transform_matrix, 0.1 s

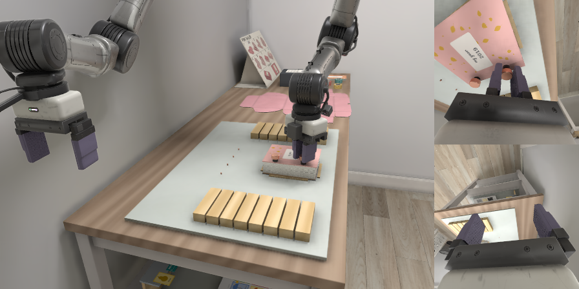R 580 -222 1005, 0 0 -100, 0 -100 0, 94. L 159 125 848, 0 0 -100, 60 80 1, 20. Base. Camera 949 199 1224, -85 -34 -40, -34 94 -6
right matrix: 1.000 0.000 0.000 0.580 0.000 -1.000 -0.001 -0.222 0.000 0.001 -1.000 1.005; gripper: 0.094
left matrix: -0.798 0.603 0.004 0.159 0.603 0.798 0.003 0.125 -0.002 0.005 -1.000 0.848; gripper: 0.020
base: 0.000 0.000 0.000

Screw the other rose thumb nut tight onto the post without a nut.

left matrix: -0.798 0.603 0.005 0.159 0.603 0.798 0.003 0.125 -0.002 0.005 -1.000 0.844; gripper: 0.000
